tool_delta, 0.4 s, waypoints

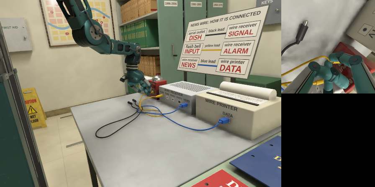R 9 258 907, 45 86 23, 76 -50 40, 17, tips 0 29 105, 9 5 148, -9 5 148. Base. Camera 298, -2 27 96, 100 8 0

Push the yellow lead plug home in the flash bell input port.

R500497499501500500510t500499499i507504499m493504499 B500500501
